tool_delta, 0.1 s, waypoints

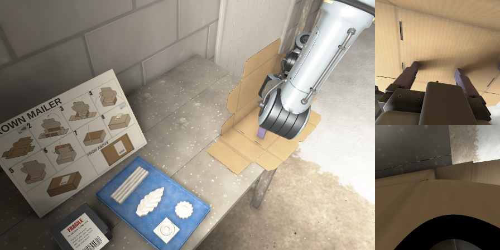R 418 835 895, -1 100 0, 70 1 72, 8. L 340 835 751, 0 100 0, 70 0 72, 93. Base. Camera 1630, 2 74 67, 100 -3 0

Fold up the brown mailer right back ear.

R500500506499499499492 L501499506500500498501 B500500500
